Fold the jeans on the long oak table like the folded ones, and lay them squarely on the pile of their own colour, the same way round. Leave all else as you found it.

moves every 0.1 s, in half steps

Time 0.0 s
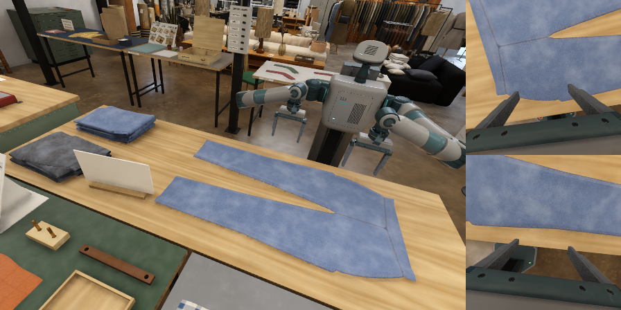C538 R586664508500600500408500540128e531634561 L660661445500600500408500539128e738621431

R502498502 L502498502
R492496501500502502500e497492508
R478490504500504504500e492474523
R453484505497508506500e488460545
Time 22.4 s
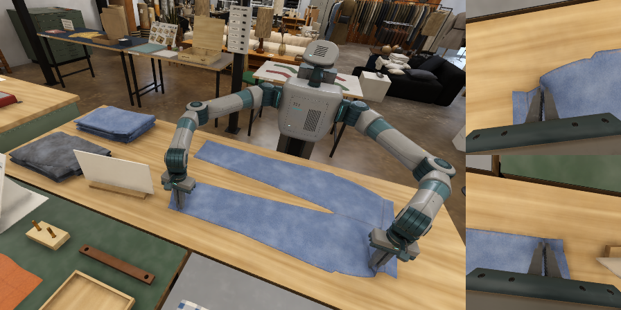C538 R458696410500600500407500536006e468627496 L643697349500600499407500536006e704629409

R505432515492500503500 L503442510492500503490
R506424519492500503500 L505436513490500503500
R508422521490500503500 L505436515492500503500
R508424525492500501500 L506436517492500503500
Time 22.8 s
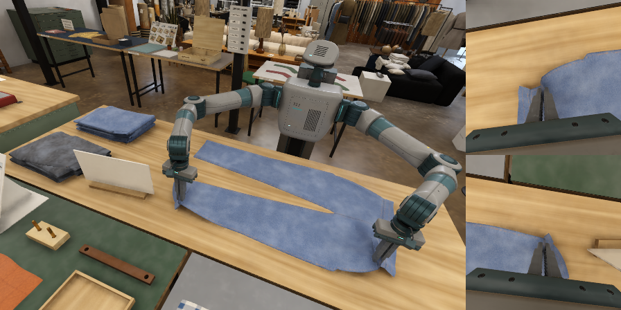C538 R459685412498600494407500536006e464622502 L643687351498600494407501536005e709625411

R509426529492500501500 L508436521492500503500
R511426533492500503500 L512436525492500503500
R512428541492500503500 L513438529492500503500
R516430546492500503500 L515440534492500503500
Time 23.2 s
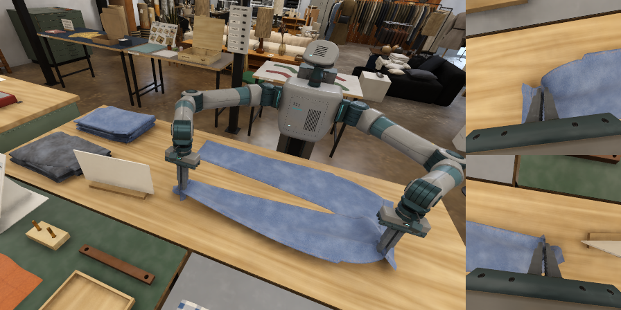C538 R460673417496599489407500536006e460617509 L644677354496599489407500536005e715621413

R515436552492500503500 L516444538492500503500
R517440554492500503500 L516446542492500503500
R518444558492500503500 L518448544492500503500
R520446560494500501500 L519452548492500503500
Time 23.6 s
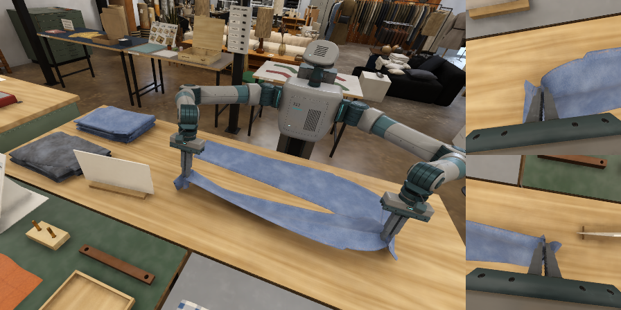C538 R463663425494598484407500536006e457614519 L647668360494598484407500536005e722618417

R520450564494500503500 L519456550492500503500
R520456564492500503500 L521458550492500503500
R520460564492500503500 L521464550494500503500
R518464560494500501500 L520468546494500503500
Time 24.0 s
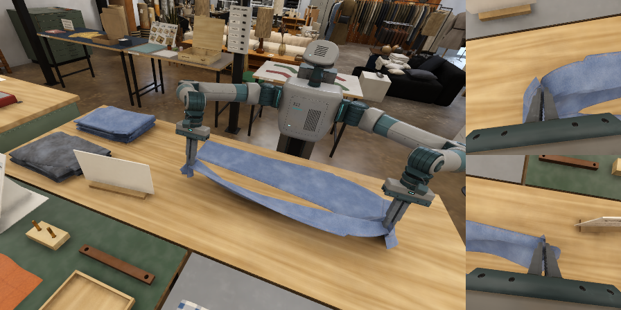C538 R467656435492597479407500536006e454612530 L650661368492597478407500536005e729617421

R515472550496500502500 L516474540
R512480537 L513480529496500502500
R508488523498500502500 L508488519
hold
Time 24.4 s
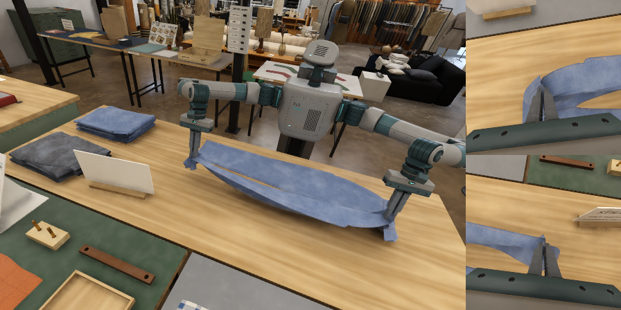C538 R469652442491597476407500536006e452612536 L652658374491597476407500536005e733616424

hold
hold
hold
hold
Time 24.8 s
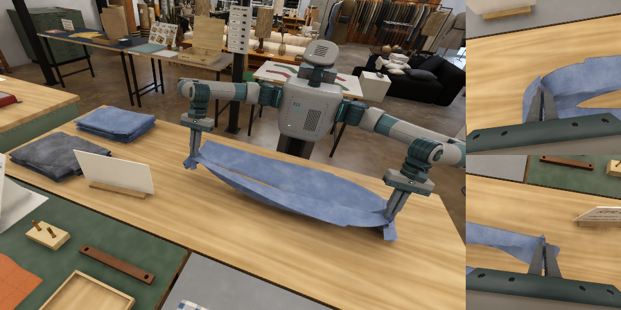C538 R469652442491597476407500536006e452612537 L652658374491597476407500536005e733616424

hold
hold
hold
hold
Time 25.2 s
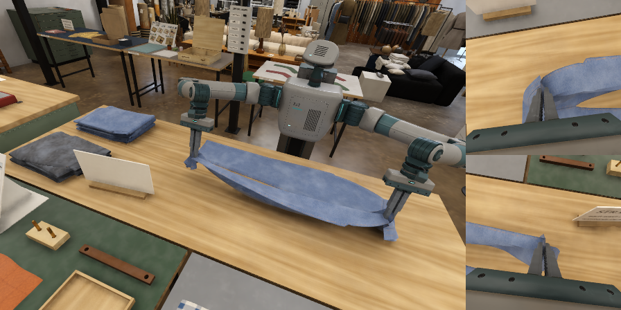C538 R469652442491597476407500536006e452612537 L652658374491597476407500536005e733616424

hold
hold
hold
hold
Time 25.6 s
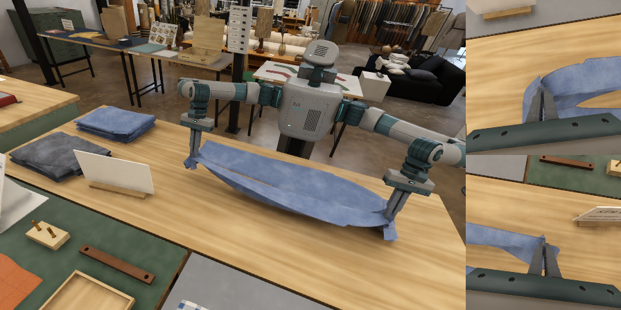C538 R469652442491597476407500536006e452612537 L652658374491597476407500536005e733616424

hold
hold
hold
hold
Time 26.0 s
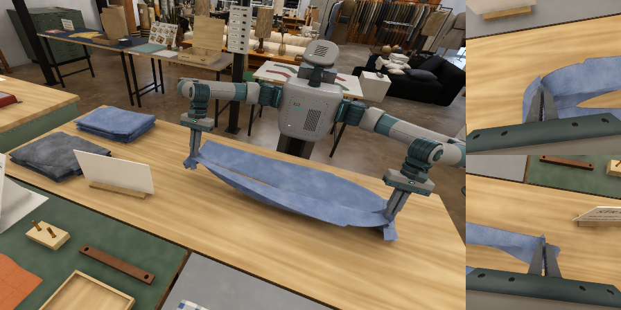C538 R469652442491597476407500536006e452612537 L652658374491597476407500536005e733616424

hold
hold
hold
hold
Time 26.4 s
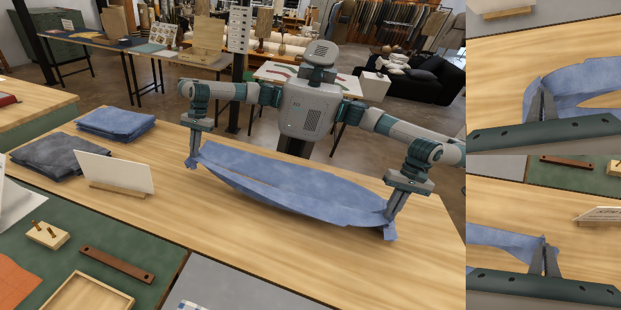C538 R469652442491597476407500536006e452612537 L652658374491597476407500536005e733616424

hold
hold
hold
hold
hold
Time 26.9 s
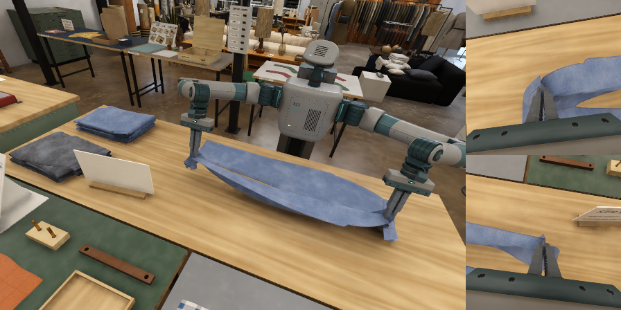C538 R469652442491597476407500536006e452612537 L652658374491597476407500536005e733616424

hold
hold
hold
hold
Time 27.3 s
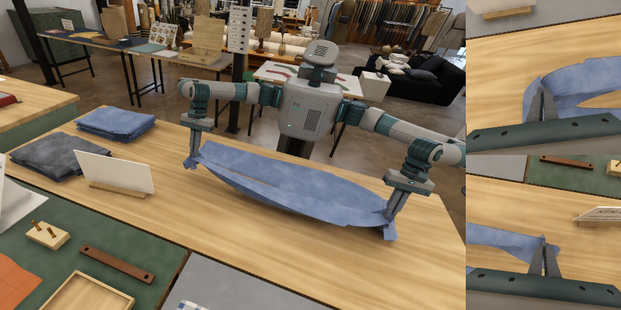C538 R469652442491597476407500536006e452612537 L652658374491597476407500536005e733616424

hold
hold
hold
hold
hold
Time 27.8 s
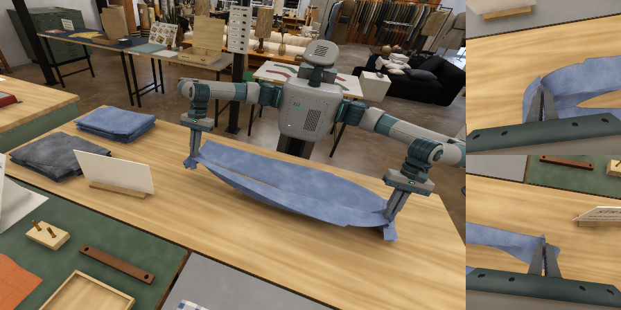C538 R469652442491597476407500536006e452612537 L652658374491597476407500536005e733616424

hold
hold
hold
hold
